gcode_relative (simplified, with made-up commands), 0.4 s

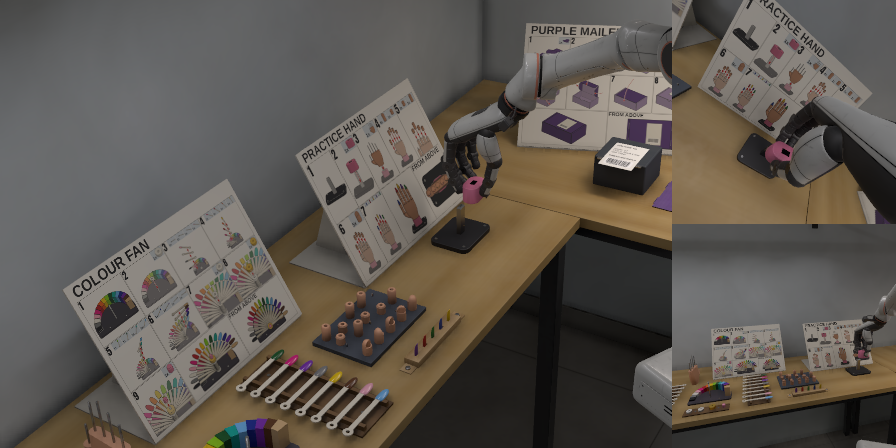R 775 77 132, -1 -1 -100, 89 46 -1, 31, tips 21 38 177, 30 90 179, 6 92 178, -18 85 173, -39 87 155. Base. Camera -782 1210 1200, 76 -40 -51, -49 -87 -6

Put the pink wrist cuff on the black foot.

G91 G1 X15.6 Y14.4 Z-12.7 A0.1 B0.0 C-0.5 S16.4
